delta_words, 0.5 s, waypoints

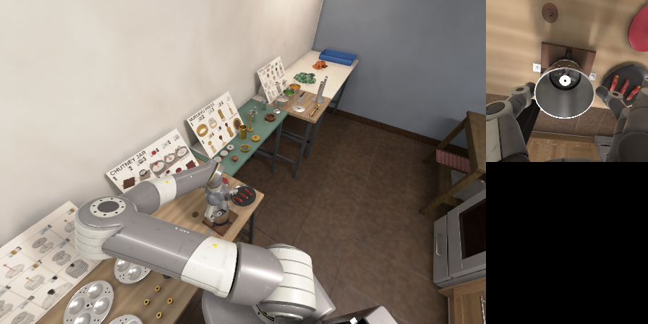R -118 862 484, 1 100 0, 46 -1 89, 106, tips 0 -66 176, 30 124 157, 0 63 178, -30 121 160. Base. Camera 976, 0 74 67, 100 0 0

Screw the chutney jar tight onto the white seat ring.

R right 0 tipaway 0 close 13t500505500i500499500m500491500r500503497 B500500500
